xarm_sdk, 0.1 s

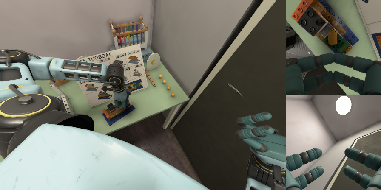R 298 -165 470, 16 50 85, -1 -86 51, 34, tips 19 -25 109, 19 25 109, -19 25 110, -19 -25 110. L 323 271 120, 0 0 -100, 94 35 0, 0, tips 19 7 108, 19 -5 108, -19 -6 109, -19 5 109. Base. Head 29 57. Camera 112 34 660, 47 26 -84, 48 -88 0
right.set_servo_cartesian([297.7, -165.0, 469.5, 31.1, -7.6, 175.0])
right.set_gripper_position(255)
right.move_thumb(18.6, -24.7, 109.3)
right.move_index(18.6, 25.1, 109.3)
right.move_middle(-18.6, 25.0, 109.8)
right.move_ring(-18.6, -25.0, 109.7)
left.set_servo_cartesian([323.2, 271.0, 119.9, 180.0, 0.2, 110.3])
left.set_gripper_position(0)
left.move_thumb(18.6, 6.5, 108.3)
left.move_index(18.6, -5.0, 108.1)
left.move_middle(-18.6, -5.9, 109.1)
left.move_ring(-18.6, 5.3, 109.1)
base.move(0.0, 0.0, 0.0)
head.move(28.6, 57.3)

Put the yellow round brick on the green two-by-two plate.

right.set_servo_cartesian([297.6, -165.0, 469.5, 31.1, -7.6, 175.0])
right.set_gripper_position(257)
right.move_thumb(18.6, -24.7, 110.1)
right.move_index(18.6, 25.3, 110.1)
right.move_middle(-18.6, 24.6, 109.9)
right.move_ring(-18.6, -25.2, 109.8)
left.set_servo_cartesian([322.8, 270.8, 113.7, 180.0, 0.2, 110.3])
left.move_thumb(18.5, 5.5, 107.3)
left.move_index(18.6, -2.7, 107.4)
left.move_middle(-18.6, -3.3, 107.3)
left.move_ring(-18.6, 2.6, 107.3)
